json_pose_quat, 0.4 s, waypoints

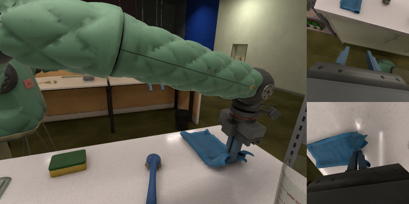R 816 -659 52, 0 10 -100, -1 -100 -10, 5. L 744 -212 133, -2 -59 -81, -100 3 0, 51. Camera 467 -975 360, 30 89 -34, 95 -32 1
{"right": {"position": [0.816, -0.659, 0.052], "rotation": [0.048, -0.999, 0.004, 0.001], "gripper": 0.005}, "left": {"position": [0.744, -0.212, 0.133], "rotation": [0.222, 0.664, -0.681, 0.216], "gripper": 0.051}}

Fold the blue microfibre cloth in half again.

{"right": {"position": [0.816, -0.641, 0.078], "rotation": [0.014, -1.000, 0.003, 0.001], "gripper": 0.006}}
